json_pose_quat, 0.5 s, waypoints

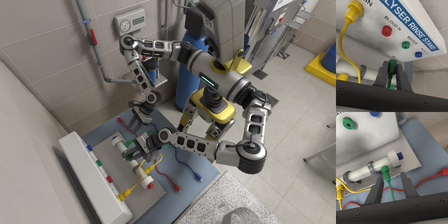R 486 -133 128, 70 -3 -71, -15 -98 -10, 39. L 583 10 195, 70 -37 -61, 0 -86 52, 19. Base. Camera 653 303 911, -40 -42 -82, -76 65 4
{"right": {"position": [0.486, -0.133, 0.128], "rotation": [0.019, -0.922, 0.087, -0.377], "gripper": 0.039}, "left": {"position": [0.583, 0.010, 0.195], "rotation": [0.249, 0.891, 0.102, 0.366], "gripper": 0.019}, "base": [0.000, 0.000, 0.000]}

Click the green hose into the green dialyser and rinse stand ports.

{"right": {"position": [0.457, -0.180, 0.166], "rotation": [-0.086, -0.894, 0.236, -0.372]}, "left": {"position": [0.630, -0.058, 0.168], "rotation": [0.249, 0.890, 0.102, 0.367], "gripper": 0.000}}
